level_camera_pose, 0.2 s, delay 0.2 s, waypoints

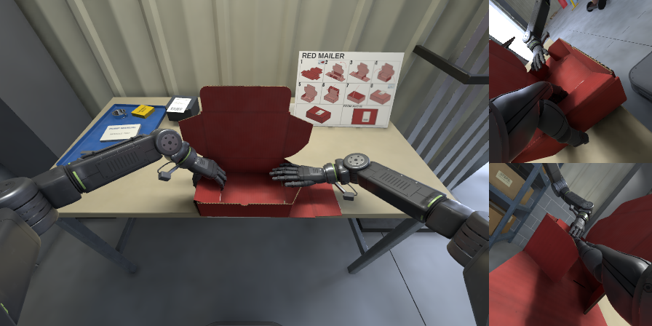R 152 543 385, -49 87 -1, -86 -48 14, 23, tips 42 89 62, 22 120 82, 3 129 85, -15 121 82, -34 106 66. L -114 520 383, -4 100 2, -100 -4 0, 61, tips 13 -3 105, 18 -80 105, 3 -75 105, -11 -79 102, -23 -78 90. Base. Head 0 47. Camera 1338, 0 73 68, 100 0 0
R538636346451587499414452514023t500500500i500500500m500500500r500500500l500500500 L472630346496600502400496500061t500500500i500500500m500500500r500500500l500500500 B500500500 E500500

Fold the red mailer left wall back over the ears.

R538637346451587497414452515025t501499500i501500499r501500500l500499503 L470633346503600500400503501047t500496501i500509501m500502500r500502500l500507502 E499500
